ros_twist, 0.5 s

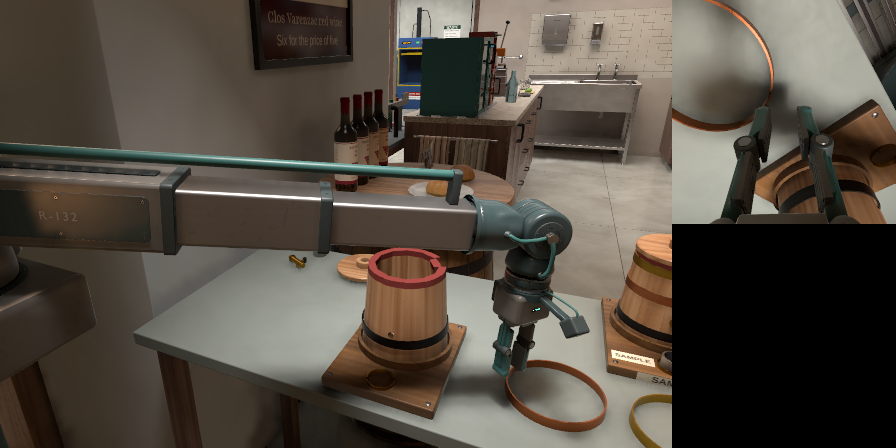R 436 -692 82, -4 5 -100, -78 62 6, 24. Base. Camera -225 -718 557, 84 42 -36, 44 -90 -2

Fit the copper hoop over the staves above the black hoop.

twist: {linear: {x: -0.001, y: -0.018, z: -0.026}, angular: {x: 0.00, y: 0.01, z: -0.11}}
gripper: {position: 0.024}
cmd_vel: {linear: {x: 0.000, y: 0.000}, angular: {z: 0.000}}
